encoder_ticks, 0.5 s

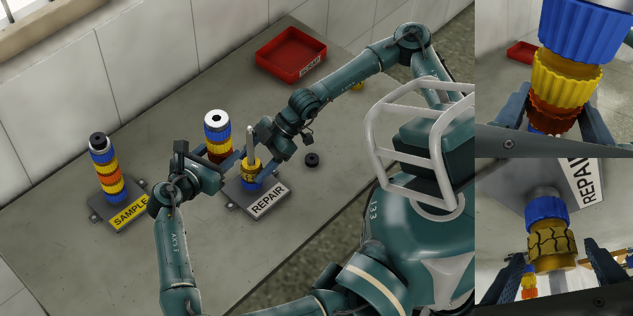R joints 100 39 -105 110 -88 34 4, 481 -2 98, 28 66 -70, -92 39 0, 74. L joints 118 59 -112 102 -8 46 -74, 469 108 283, 10 -96 -27, -99 -11 1, 55. Torso joints 243. Base. Camera -141 746 1375, 41 -46 -79, -78 -62 -4
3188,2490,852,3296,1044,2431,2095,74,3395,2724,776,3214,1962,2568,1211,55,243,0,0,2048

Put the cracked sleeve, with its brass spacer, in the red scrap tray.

3187,2491,853,3296,1045,2431,2093,31,3396,2726,778,3215,1963,2568,1211,45,244,0,0,2048
